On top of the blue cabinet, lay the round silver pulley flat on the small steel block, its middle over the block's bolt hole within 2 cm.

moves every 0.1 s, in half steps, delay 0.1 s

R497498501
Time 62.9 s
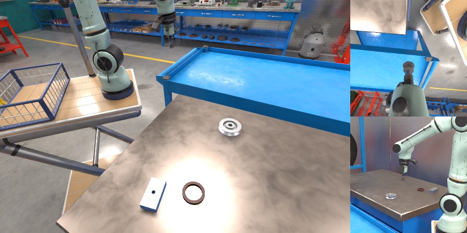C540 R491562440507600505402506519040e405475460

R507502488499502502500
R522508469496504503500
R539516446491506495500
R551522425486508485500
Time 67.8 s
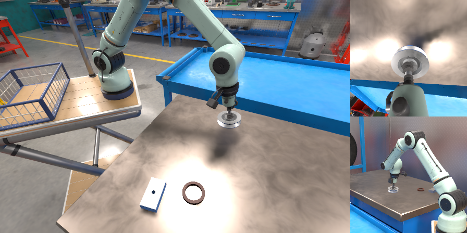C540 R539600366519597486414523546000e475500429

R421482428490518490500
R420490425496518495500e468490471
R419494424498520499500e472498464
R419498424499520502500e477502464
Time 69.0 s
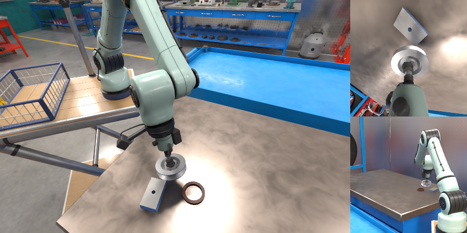C540 R489598316514595473443530576000e459502406

R461512464520508509500
R475510479517506507500
R485506489511504504500
R493502496505502503500
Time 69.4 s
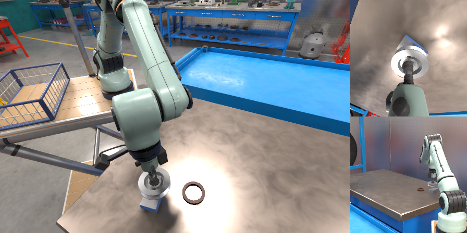C540 R480601308506599487447514584000e458510396

R497498501502500501500
hold
hold
hold
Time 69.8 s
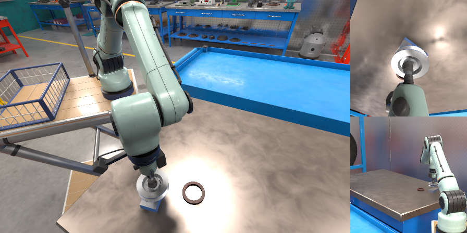C540 R480601307504599489447511584000e458511394

hold
R500498500
hold
R500498500
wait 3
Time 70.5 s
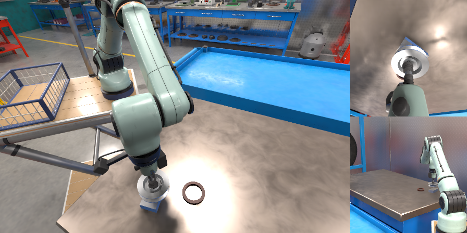C540 R480601307504599489447511584000e458511394

R497514501
R495530502
R495530502
R496522503
R499514502
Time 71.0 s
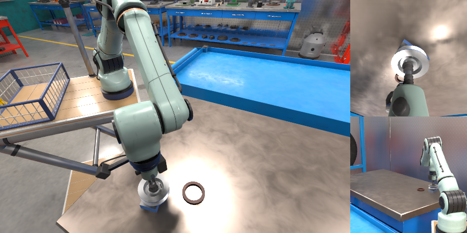C540 R480607307504599489447511584000e459513393

R499506502
R499504502
hold
R499504502
hold
R499504502500500500530
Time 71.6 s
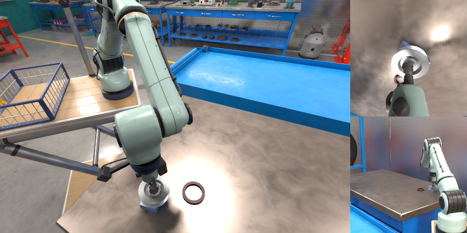C540 R480608307504599490447511584000e459514392

hold
hold
hold
hold
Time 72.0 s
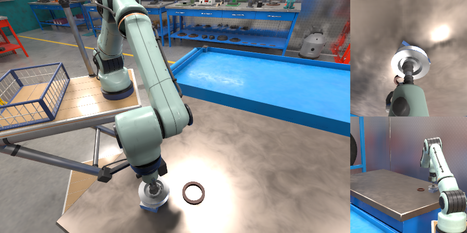C540 R480609307504599490447511584040e459514392

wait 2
R498496503
R498492503
R496476503497500498500
R494458506493500496500
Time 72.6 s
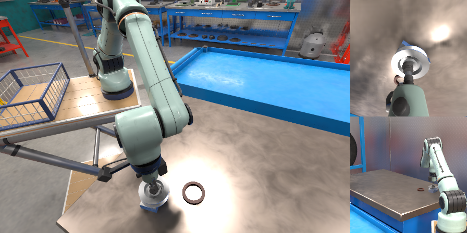C540 R480608307504599489447511584040e459513393

R491434516487500495500e478450538
R488416525482500492500
R484414532480500491500
R484422532480500491500
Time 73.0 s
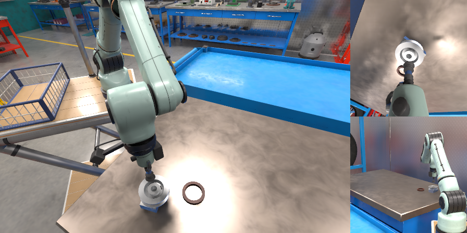C540 R478596310509598481448521583040e455504401

R487440527485500494500
R491460520490500497500
R494480510495500497500
R495492504
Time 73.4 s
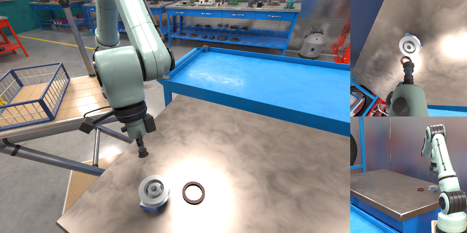C540 R476583316513594469449533579040e450493412

hold
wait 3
R496496503
hold
R496496503
